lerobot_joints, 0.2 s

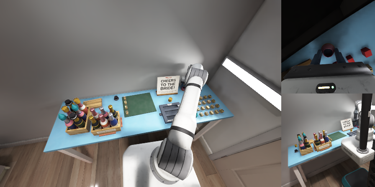R joints 34 70 51 0 59 -9, 664 -402 24, 0 0 -100, -42 -91 0, 44. Torso joints 496. Base. Head -8 49. Camera 1 139 765, 65 -9 -75, -14 -99 0
{"j1.pos": 33.7, "j2.pos": 70.2, "j3.pos": 50.8, "j4.pos": 0.1, "j5.pos": 58.9, "j6.pos": -9.1, "grip.pos": 40, "t1.pos": 496.3, "forward.pos": 0.0, "left.pos": 0.0, "turn_left.pos": 0.0, "pan.pos": -8.0, "tilt.pos": 48.6}

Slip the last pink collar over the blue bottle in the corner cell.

{"j1.pos": 33.7, "j2.pos": 70.6, "j3.pos": 50.6, "j4.pos": 0.1, "j5.pos": 58.8, "j6.pos": -9.1, "grip.pos": 40, "t1.pos": 496.3, "forward.pos": -0.1, "left.pos": 0.0, "turn_left.pos": 0.0, "pan.pos": -8.1, "tilt.pos": 48.6}
